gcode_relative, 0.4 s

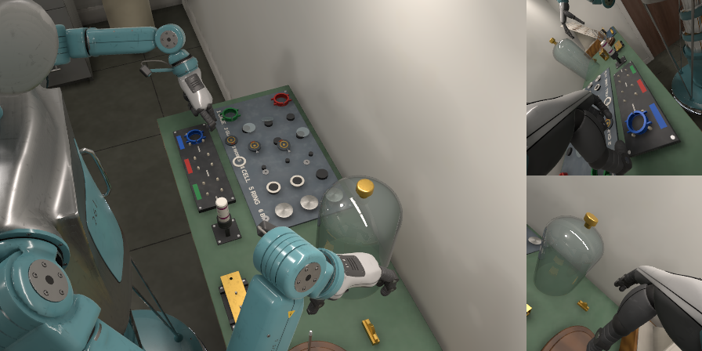R 478 -284 218, 0 0 -100, 100 0 0, 96, tips 15 -12 123, 21 106 124, 4 106 125. L 390 349 41, 6 1 -100, -30 95 -1, 29, tips 16 -16 107, 16 -78 108, 6 -44 74. Base. Camera 261 -584 955, 18 61 -77, 94 -33 -4

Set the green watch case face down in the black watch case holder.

T2 G91 G1 X27.9 Y13.8 Z0.4 A-0.8 B0.8 C24.9 S29.6
